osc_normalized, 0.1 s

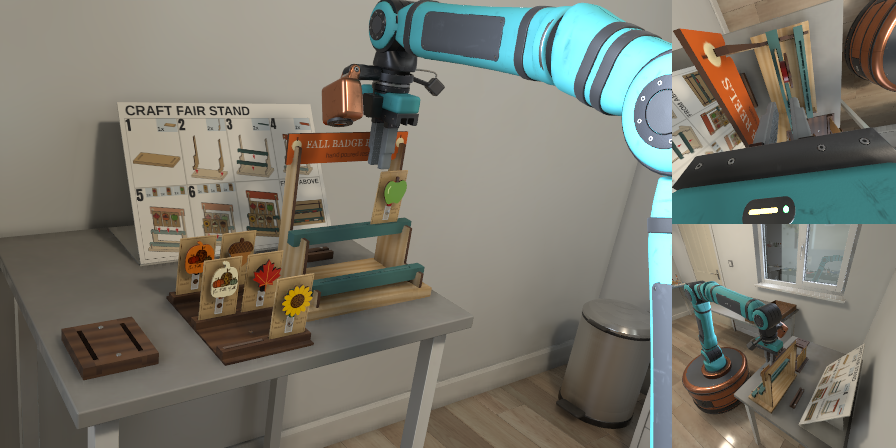R 769 191 242, 0 0 -100, -93 -36 0, 18. Camera -310 552 518, 91 -25 -33, -22 -97 13

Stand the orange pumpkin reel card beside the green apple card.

[-0.079, 0.117, -0.004, 0.000, 0.000, 0.000, 0.68]
